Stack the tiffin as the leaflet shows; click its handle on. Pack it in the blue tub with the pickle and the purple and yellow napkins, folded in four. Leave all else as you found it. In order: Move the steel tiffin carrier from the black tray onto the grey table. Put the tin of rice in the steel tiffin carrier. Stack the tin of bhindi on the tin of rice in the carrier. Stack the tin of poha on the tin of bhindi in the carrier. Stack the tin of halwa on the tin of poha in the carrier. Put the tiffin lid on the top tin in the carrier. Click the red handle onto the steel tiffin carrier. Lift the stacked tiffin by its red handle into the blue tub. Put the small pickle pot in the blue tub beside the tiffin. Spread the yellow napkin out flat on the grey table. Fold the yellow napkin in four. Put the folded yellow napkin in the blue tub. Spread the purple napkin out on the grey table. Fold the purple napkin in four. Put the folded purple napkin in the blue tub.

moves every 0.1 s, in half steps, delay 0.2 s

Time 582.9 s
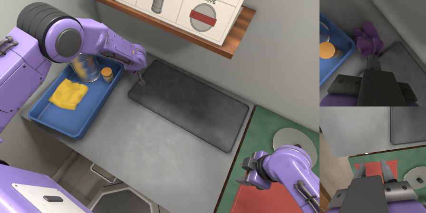C563 R577664270493600504548500588046e587581189 L481679391493587549599499515002e452567323

L521468407490512500500e507438468
L520468405490512500500
L522466404490512500500
L520466405490512500500
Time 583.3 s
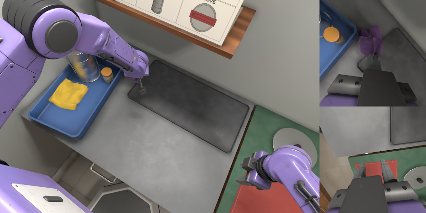C563 R577664270493600504548500588046e587581189 L484674376496589545600500509002e455557316

L523462406488512501500
L523460408488512501500
L524454412490512500500e476448477
L525450414490514500500e470448478
